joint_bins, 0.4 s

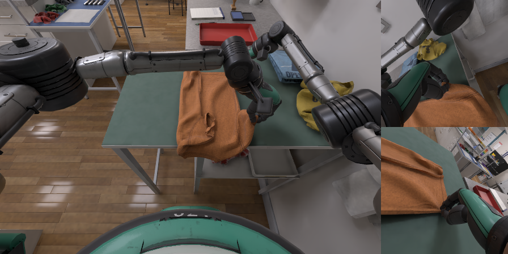R joints 64 21 -36 45 72 -70 -55, 659 -181 915, 3 4 -100, 53 85 5, 0, tips 15 48 121, 21 58 125, 4 56 124, -13 52 122, -28 54 109. L joints 86 10 -89 96 75 -54 11, 376 -190 980, 0 0 -100, -21 98 0, 0, tips 16 -43 122, 21 -58 125, 4 -55 124, -13 -52 122, -27 -54 109. Torso joints 298. Base. Head 0 52. Camera 104 0 1341, 56 0 -83, 0 -100 0

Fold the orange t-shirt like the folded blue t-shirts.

127 129 129 137 128 127 134 0 128 129 128 128 127 128 128 128 128 128 128 128 128 127 128 129 144 133 141 141 123 109 0 128 128 128 128 128 128 128 128 128 128 128 128 128 128 128 128 128 128 128 128 128
